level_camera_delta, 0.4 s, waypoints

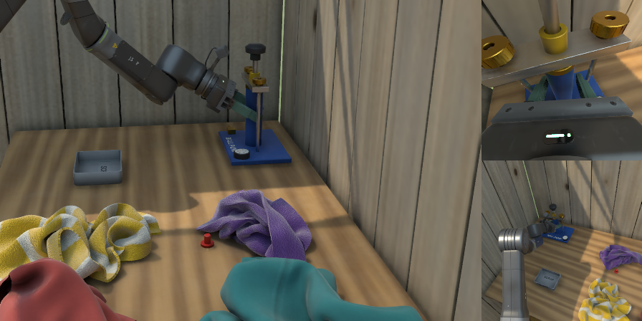R 46 483 1535, 86 50 -5, -6 0 -100, 56. Base. Camera 575, 1 37 93, 100 -2 0

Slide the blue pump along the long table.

R501498500500500500445 B500500500
